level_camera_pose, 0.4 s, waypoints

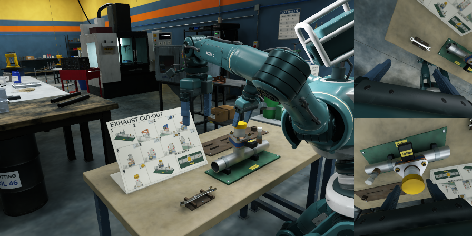R 273 348 1078, -19 95 25, -79 1 -62, 68. L 55 219 751, 0 100 0, 60 0 80, 110. Base. Camera 554, -1 28 96, 100 4 0
R568587519481595525421501438068 L514555438500600500560500580110 B500500500

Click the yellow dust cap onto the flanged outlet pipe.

R573571524481595526421501438108
